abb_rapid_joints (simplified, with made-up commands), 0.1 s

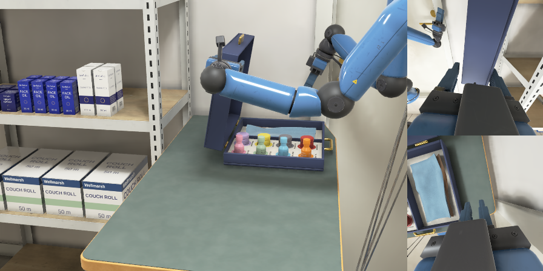R joints 50 -4 124 18 -102 -41, 368 -452 159, 40 -1 -91, -3 -100 0, 20. L joints 2 27 78 90 -91 94, 594 7 340, 1 -100 0, 98 1 19, 70. Torso joints 779. Base. Camera 305 1556 661, 22 -92 -33, -97 -23 -2
T_ROB_R: MoveAbsJ [49.8,-4.1,123.6,18.0,-102.3,-41.3], v10, fine, tool0;
T_ROB_R: g_MoveTo 19.6;
T_ROB_L: MoveAbsJ [1.6,26.6,78.4,90.1,-91.1,94.1], v10, fine, tool0;
T_ROB_L: g_MoveTo 70.4;
Set_torso [779.3];
Set_base [0.0,0.0,0.0];

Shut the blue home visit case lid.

T_ROB_R: MoveAbsJ [49.8,-4.1,123.6,18.0,-102.4,-41.3], v10, fine, tool0;
T_ROB_L: MoveAbsJ [1.7,21.5,85.8,90.1,-91.1,90.5], v300, fine, tool0;
T_ROB_L: g_MoveTo 67.4;
Set_base [0.0,-0.1,0.0];
